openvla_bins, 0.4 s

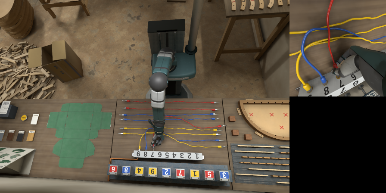R 65 354 1330, -53 80 27, 74 28 61, 3, tips 15 33 125, 16 60 126, 7 43 74. Base. Camera 1388, -14 -37 -92

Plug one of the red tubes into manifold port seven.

128 127 126 128 128 129 0 131 147 119 132 110 119 128 128 126 128 128 128
